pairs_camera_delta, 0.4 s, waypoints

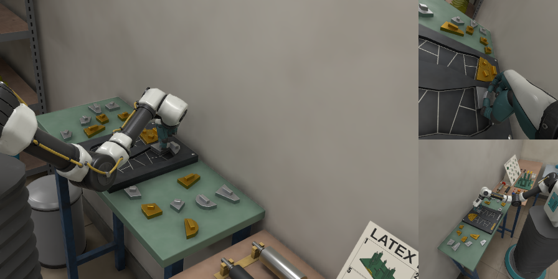R -159 20 1525, -8 84 54, -23 -54 81, 7, tips 18 31 107, 19 60 108, 7 45 63, -10 42 56, -22 41 51. Base. Camera 829, 7 -86 -50

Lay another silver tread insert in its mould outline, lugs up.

position x=-1 y=+3 z=+6 grip=-7 thumb thumb_x=+1 thumb_y=+7 thumb_z=-4 index index_x=+1 index_y=-9 index_z=-5 middle middle_x=+0 middle_y=+0 middle_z=+0 ring ring_x=+0 ring_y=+0 ring_z=+0 little little_x=+0 little_y=+0 little_z=+0 | base forward=+0 left=+0 turn_left=+0.0
